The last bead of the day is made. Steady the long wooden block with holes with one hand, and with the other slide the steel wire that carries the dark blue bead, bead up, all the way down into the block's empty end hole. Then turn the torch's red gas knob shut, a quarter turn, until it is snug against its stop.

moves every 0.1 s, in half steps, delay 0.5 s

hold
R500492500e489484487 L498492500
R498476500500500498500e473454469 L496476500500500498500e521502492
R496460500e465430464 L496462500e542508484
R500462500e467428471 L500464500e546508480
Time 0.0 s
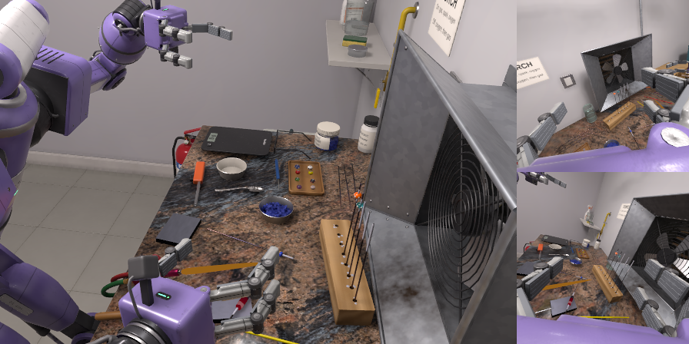C533 R494611357546507588588487455128e406665313 L477573479583507445445502417128e387622565

R502480500e472442475 L504478500500500502500e540510480
R502500498500500502500e478468482 L506498501e534518483
R502504498e489488491 Le519514490
hold
R500498502500500500500
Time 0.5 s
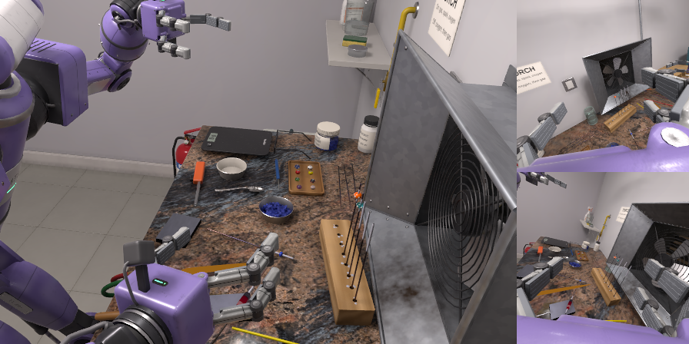C533 R494604357546506588588486455128e401656307 L477566479583506445445503417128e391622564

hold
R500500500500500500460 L502502498500500502460
R500500500500502502460 L509510495500500504460
R502502500499502506460 L519522490501502508460
R506506501501504508500 L534542481501504514500
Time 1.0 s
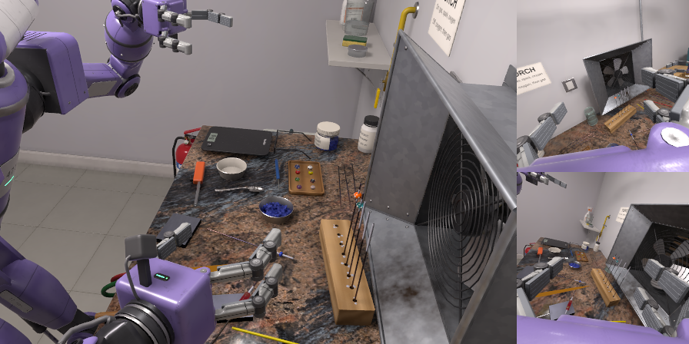C533 R495603357546507588588487455128e397647303 L478565479583507445445502417128e398626560

R510510499501506512460 L547560472500504520500
R512514499500508518460 L558576465500506522460
R512516501500510522460 L562582462502508522460
R514520501500512524460 L560588462502510520460
R516522502499514526460 L556590459504512518460
